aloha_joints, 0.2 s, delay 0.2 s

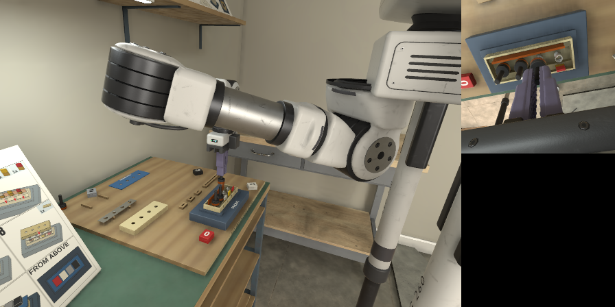R joints -42 105 89 132 78 80 90, 560 -147 129, 0 0 -100, 2 -100 0, 6. Torso joints 679. Base. Camera 276 495 450, 35 -87 -36, -92 -39 5
[-0.739, 1.840, 1.556, 2.312, 1.362, 1.404, 1.565, 0.06, 0.679, 0.000, 0.000, 0.000]

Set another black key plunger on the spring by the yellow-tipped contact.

[-0.737, 1.835, 1.565, 2.312, 1.369, 1.400, 1.565, 0.03, 0.679, 0.000, 0.000, 0.000]
